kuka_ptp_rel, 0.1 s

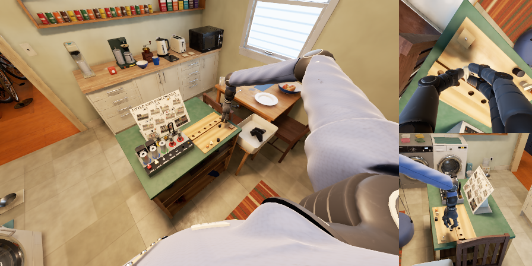R joints 91 43 -122 73 -59 10 -28, 882 -468 937, 0 1 -100, -86 51 0, 6, tips 0 -14 177, 15 15 178, -15 15 178. Torso joints 902. Base. Head -17 49. Camera 148 -16 1718, 62 -19 -76, -29 -96 1

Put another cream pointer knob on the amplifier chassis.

PTP_REL {A1 0.12, A2 -0.29, A3 1.12, A4 2.72, A5 -1.32, A6 -1.52, A7 4.19}
GRIP(0.0)
SET_thumb({thumb_x 0.0, thumb_y 1.2, thumb_z -0.9})
SET_index({index_x 0.0, index_y -1.0, index_z -0.8})
SET_middle({middle_x 0.0, middle_y -2.0, middle_z -0.9})
